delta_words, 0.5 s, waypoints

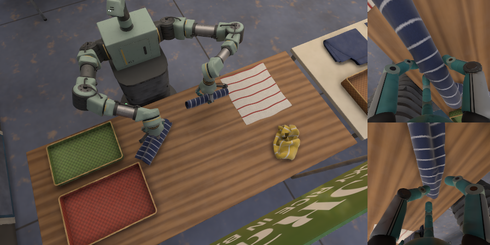R -141 1061 368, -3 100 6, -41 -7 91, 47, tips 0 -5 145, 39 23 147, -39 23 147. L 133 1067 589, 1 100 -3, 41 -3 -91, 45, tips 0 39 148, 19 -18 145, -19 -18 144. Base. Camera 1203, 0 93 37, 100 -1 0

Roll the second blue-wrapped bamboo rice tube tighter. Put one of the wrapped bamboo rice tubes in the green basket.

R left 1 tipaway 0 close 1t500500500i499500500m501500500 L left 1 up 1 tipaway 0 close 15t500480494i492511495m508512495 B500500500
